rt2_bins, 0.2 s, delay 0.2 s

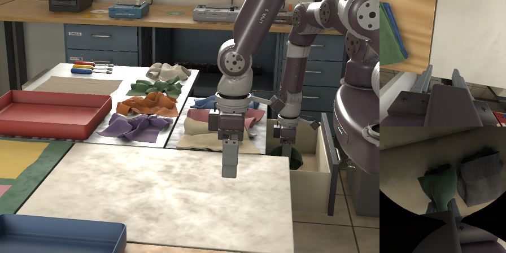R 228 -542 672, 0 2 -100, -1 -100 -2, 23. L 381 198 963, 0 0 -100, 0 -100 0, 50. Base. Camera 336 1318 1456, 11 -93 -34, -99 -12 2

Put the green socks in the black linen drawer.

0 127 128 124 128 128 128 196 128 128 128 128 128 128 119 128 128 128
